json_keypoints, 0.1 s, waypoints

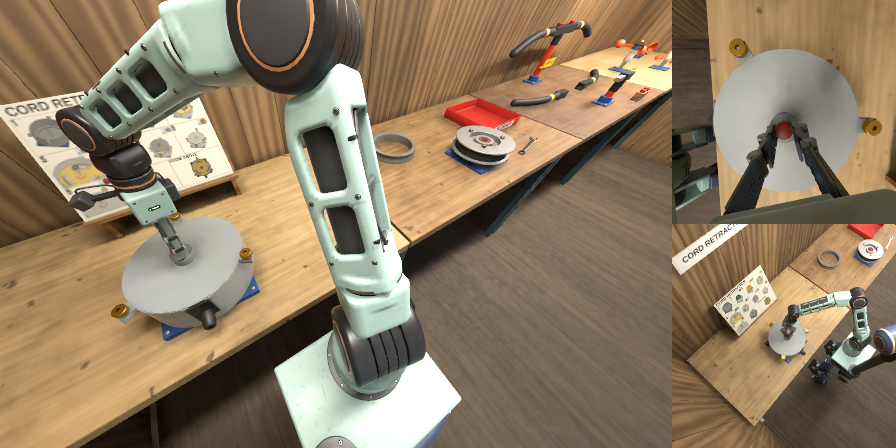R 435 259 1021, -3 14 -99, 96 27 1, 25. Base. Camera -17 93 1462, 55 -33 -77, -52 -85 0
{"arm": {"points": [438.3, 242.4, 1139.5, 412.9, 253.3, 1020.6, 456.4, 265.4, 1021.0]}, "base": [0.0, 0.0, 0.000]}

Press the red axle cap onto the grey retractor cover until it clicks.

{"arm": {"points": [439.3, 244.0, 1141.8, 418.5, 254.2, 1022.8, 452.6, 263.4, 1022.8]}, "base": [0.2, -0.4, 0.000]}
